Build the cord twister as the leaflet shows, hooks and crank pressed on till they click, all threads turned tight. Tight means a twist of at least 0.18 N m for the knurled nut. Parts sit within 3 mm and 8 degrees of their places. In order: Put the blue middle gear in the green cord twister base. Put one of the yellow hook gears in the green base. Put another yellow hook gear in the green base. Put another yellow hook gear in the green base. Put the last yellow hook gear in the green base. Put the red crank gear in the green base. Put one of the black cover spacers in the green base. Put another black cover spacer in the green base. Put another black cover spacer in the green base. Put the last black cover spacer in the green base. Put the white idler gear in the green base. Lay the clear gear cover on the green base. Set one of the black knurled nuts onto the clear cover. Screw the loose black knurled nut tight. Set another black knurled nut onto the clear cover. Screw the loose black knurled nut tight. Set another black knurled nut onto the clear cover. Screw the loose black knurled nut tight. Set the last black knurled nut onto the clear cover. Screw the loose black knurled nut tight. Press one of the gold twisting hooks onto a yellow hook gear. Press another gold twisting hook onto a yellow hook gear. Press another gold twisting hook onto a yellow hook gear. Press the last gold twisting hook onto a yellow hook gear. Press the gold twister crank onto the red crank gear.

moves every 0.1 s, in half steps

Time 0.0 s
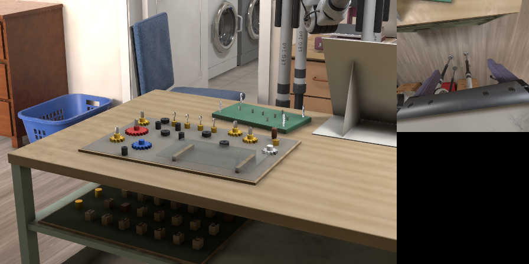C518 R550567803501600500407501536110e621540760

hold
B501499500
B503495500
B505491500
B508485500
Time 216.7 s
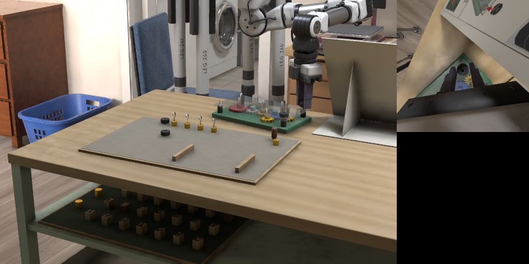C518 R577632713502600501536500407028e628571786

R500500500500532500500e500500500
R500500500500562500500
R500500500500586500500e504512502
R500500500500598500500
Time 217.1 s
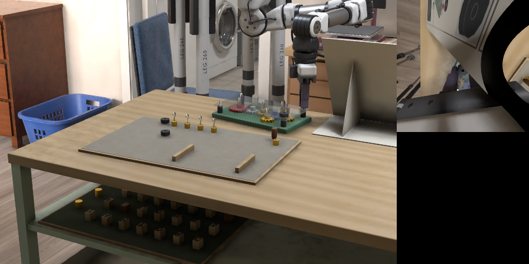C518 R577632713501600500491500400023e629572786

R500500500500600500500
R500500500500600500500e504514502
R500500500500600500500
R500500500500600500500
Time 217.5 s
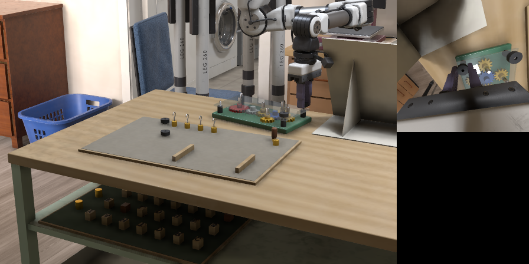C518 R577632713501600500430501429023e629575786

R500502500500594500510e501514498
R500502500500566500508
R500502500500534500500
R500502500500512500500
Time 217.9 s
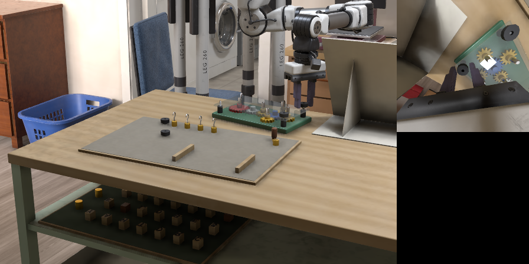C518 R577632713501600500408500460031e630577786

R500500500
hold
hold
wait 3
R500500500500458500500
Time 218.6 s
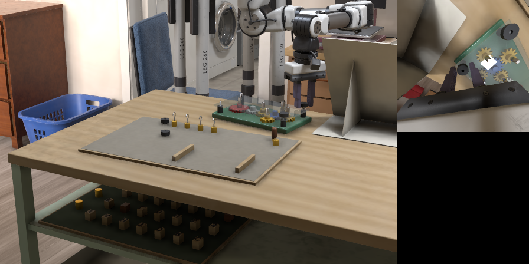C518 R577632713501600499408501462031e630577786

R500500500500414500500e499486502
R500500500500390500500
R500498500500390500500e497480501
R500500500499390502500
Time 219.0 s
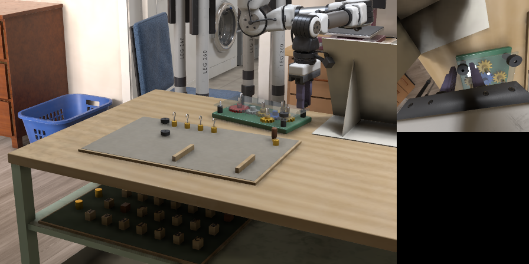C518 R577632713501600500450501414031e629575786

R501500498500390500500e497480501
R500500500500388500500
R500498500500394500469e496478500
R500500500500426500500
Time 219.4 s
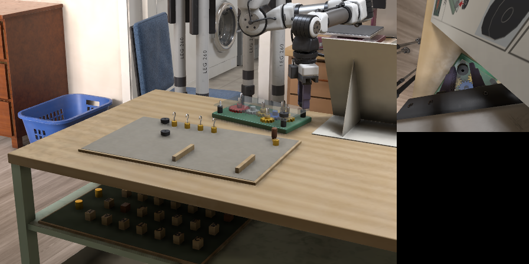C518 R577632713502600501522500403031e629571786

R500500500500466500500
R500500500500506500500
R500500500500534500500
R500500500500564500500
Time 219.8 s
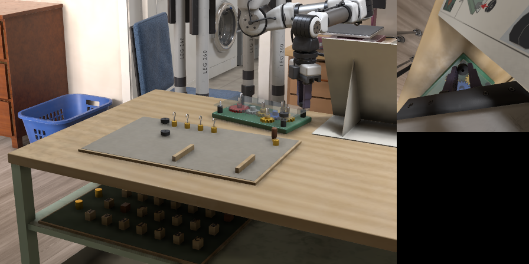C518 R577632713502600501527500404023e628571786

R500500500500586500500e504512502
R500500500500598500500
R500500500500600500500
R500500500500600500500e504514502
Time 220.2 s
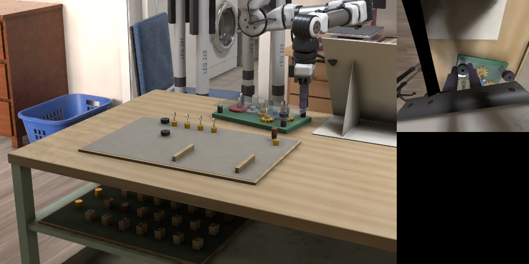C518 R577632713501600500466501406023e629574786

R500500500500600500500
R500500500500600500500
R500502500500594500510e502510501
R500502500500566500508
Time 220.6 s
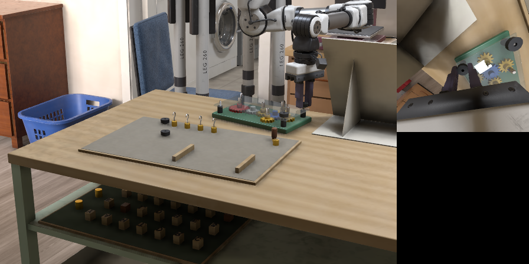C518 R577632713501600499414500448023e630577786

R500502500500534500500
hold
hold
R500500500500500500500
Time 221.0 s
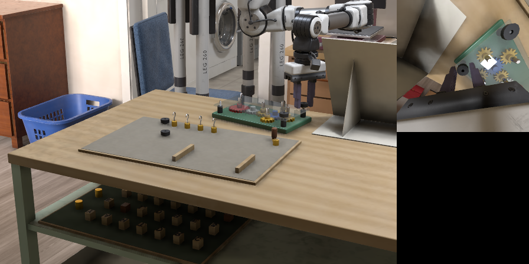C518 R577632713501600499408500462031e630577786

hold
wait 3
R500500500500458500500
R500500500500416500500e498490499
R500500500500390500500
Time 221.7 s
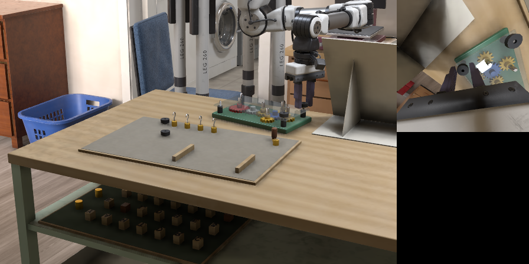C518 R577632713501600500421501439031e630576786

R500498500500388500500e497480501
R500500500500388500500
R501500498500390500500e497482501
R500500500499390502500
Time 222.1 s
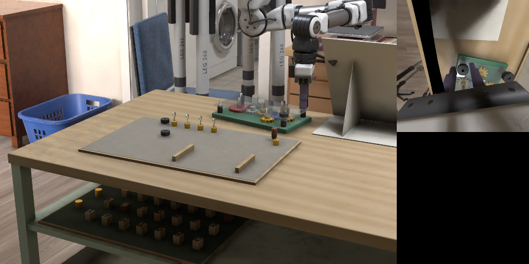C518 R577632713502600500485501401031e629573786

R500498500499396502469e497482501
R500500500500426500500
R500500500500466500500
R500502500500504500500
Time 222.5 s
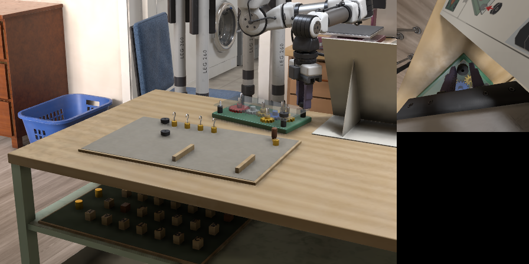C518 R577632713501600501536500407024e629570786

R500500500500532500500
R500500500500564500500
R500500500500586500500e501512498
R500500500500598500500
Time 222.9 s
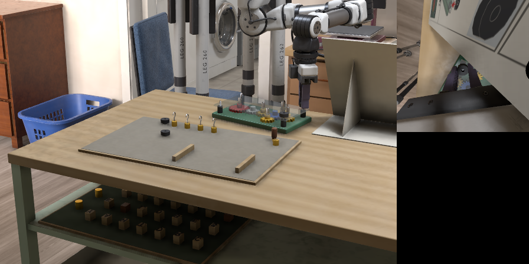C518 R577632713501600500508500400023e629573786

R500500500500600500500e502510501
R500500500500600500500
R500500500500600500500
R500500500500600500500e501512498
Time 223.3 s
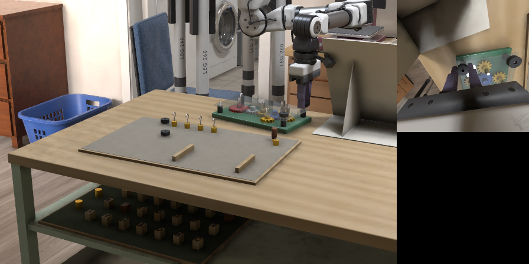C518 R577632713501600500436500423023e629576786

R500500500500594500510
R500500500500566500508
R500500500500534500500
R500500500500512500500
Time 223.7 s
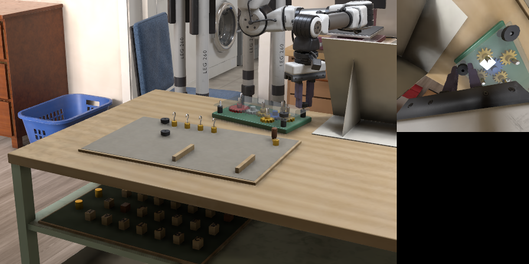C518 R577632713501600500408500461027e630577786

hold
hold
hold
hold
R500500500500458500500e498490499
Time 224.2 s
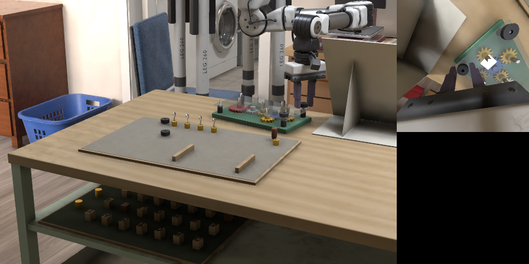C518 R577632713500600500408500461031e630578786

R500500500500414500500
R500500500500390500500e496484498
R500500500500390500500
R500500500500388500500e497480501
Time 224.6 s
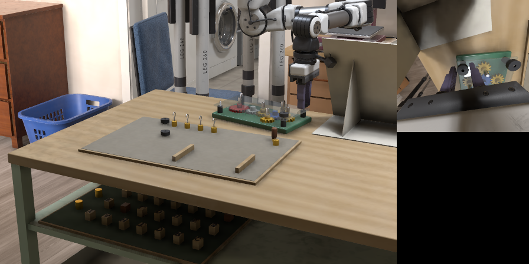C518 R577632713501600500458500409031e629575786

R500500500500388500500
R500500500500388500500e497482501
R500500500500396500469
R500500500500428500500
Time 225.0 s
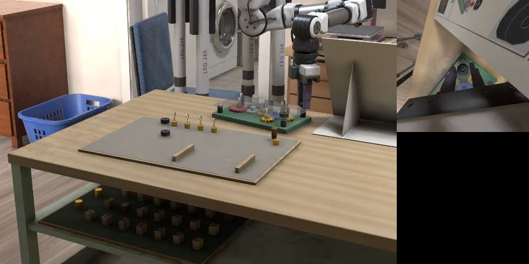C518 R577632713501600501522500403031e629572786

R500500500500466500500
R500500500500504500500e501496503
R500500500500532500500e501498503
R500500500500564500500
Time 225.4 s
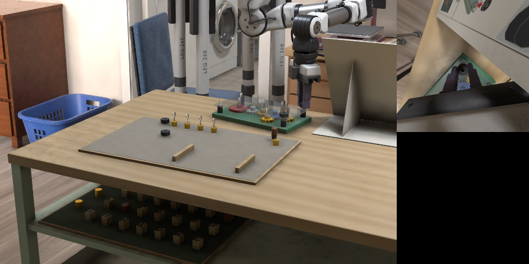C518 R577632713501600501528500404023e629571786

R500500500500586500500
R500500500500598500500e503516499
R500500500500600500500
R500500500500600500500e504514502
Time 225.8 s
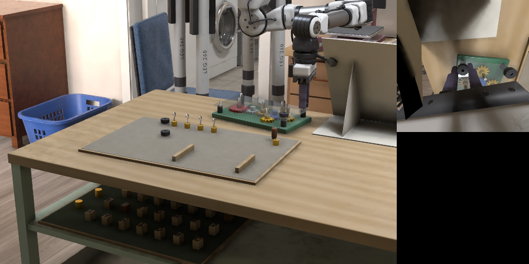C518 R577632713501600500458501409023e629574786

R500500500500600500500
R500500500500600500500e502510501
R500500500500594500510
R500500500500566500508
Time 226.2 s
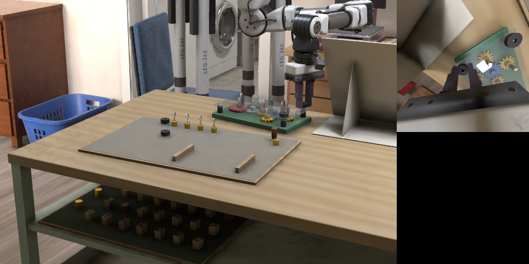C518 R577632713501600500411501454023e630577786

R500500500500534500500
R500500500500512500500
hold
hold
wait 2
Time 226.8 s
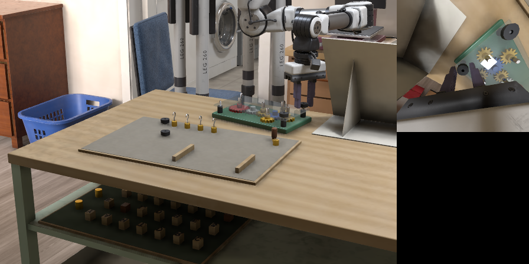C518 R577632713501600499408501462031e630578786

R500500500500458500500e498488499
R500500500500414500500
R500500500500390500500e496482498
R500502500500390500500
